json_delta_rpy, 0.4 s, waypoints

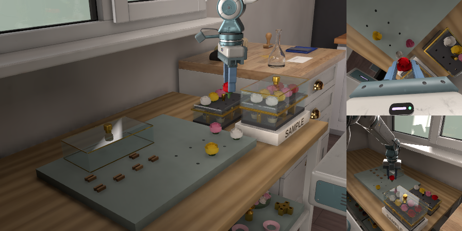R 473 55 185, 0 1 -100, 72 -70 -1, 37. Base. Camera -43 949 480, 59 -72 -35, -78 -62 -4

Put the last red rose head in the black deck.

{"arm": {"position": {"x": 56.6, "y": -143.6, "z": 6.0}, "rotation": {"roll": -0.2, "pitch": -0.1, "yaw": -0.1}, "grip": 0.30}}
